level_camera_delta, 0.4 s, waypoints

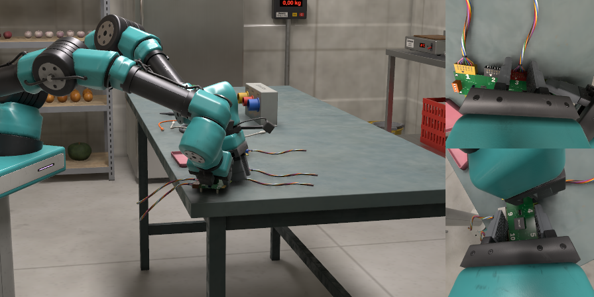R -15 458 1723, 15 61 77, 96 10 -27, 51. L 45 465 1770, 29 95 -8, -26 -1 -97, 29. Camera 487, 0 22 98, 100 -1 0

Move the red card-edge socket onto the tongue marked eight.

R499505501500499500488 L514500495500503499488
